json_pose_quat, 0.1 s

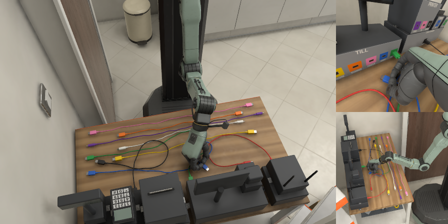R 709 -12 7, 30 27 -91, 66 -75 0, 0, tips 23 48 127, 26 64 130, 8 53 80, -13 50 71. Base. Camera 1149 -178 1108, -55 4 -84, 9 100 -2
{"arm": {"position": [0.709, -0.012, 0.007], "rotation": [0.073, -0.915, -0.346, -0.193], "gripper": 0.000, "thumb": [0.023, 0.048, 0.127], "index": [0.026, 0.064, 0.130], "middle": [0.008, 0.053, 0.080], "ring": [-0.013, 0.050, 0.071]}, "base": [0.000, 0.000, 0.000]}

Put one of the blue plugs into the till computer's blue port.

{"arm": {"position": [0.710, -0.013, 0.005], "rotation": [0.073, -0.916, -0.345, -0.194], "gripper": 0.004, "thumb": [0.022, 0.039, 0.129], "index": [0.024, 0.072, 0.131], "middle": [0.008, 0.053, 0.087], "ring": [-0.013, 0.048, 0.079]}}
